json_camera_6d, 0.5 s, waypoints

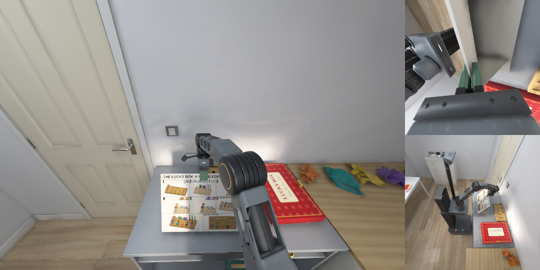R 6 213 677, 1 100 5, -1 -5 100, 3. Base. Camera 808, 0 -85 -53
{"arm": {"position": [0.006, 0.213, 0.677], "rotation": [-1.000, 0.008, -0.005, -0.005, -0.045, 0.999], "gripper": 0.003}, "base": [0.000, 0.000, 0.000]}

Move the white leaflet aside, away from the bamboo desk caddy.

{"arm": {"position": [-0.101, 0.240, 0.643], "rotation": [-1.000, 0.007, -0.007, -0.008, -0.039, 0.999], "gripper": 0.003}, "base": [0.000, 0.000, 0.000]}
